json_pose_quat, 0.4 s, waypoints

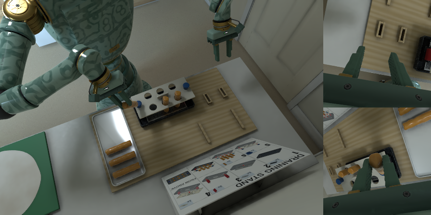R 481 -170 227, 46 15 -88, -44 -82 -37, 21. L 562 277 181, 42 -15 -89, -33 -94 0, 44. Base. Camera 843 -305 912, -34 28 -89, 68 73 -3
{"right": {"position": [0.481, -0.170, 0.227], "rotation": [0.139, -0.931, 0.266, -0.206], "gripper": 0.021}, "left": {"position": [0.562, 0.277, 0.181], "rotation": [0.040, 0.959, -0.163, 0.227], "gripper": 0.044}, "base": [0.000, 0.000, 0.000]}

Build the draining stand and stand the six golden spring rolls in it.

{"right": {"position": [0.492, -0.110, 0.238], "rotation": [0.077, -0.945, 0.099, -0.303], "gripper": 0.020}, "left": {"rotation": [0.041, 0.959, -0.163, 0.227]}}
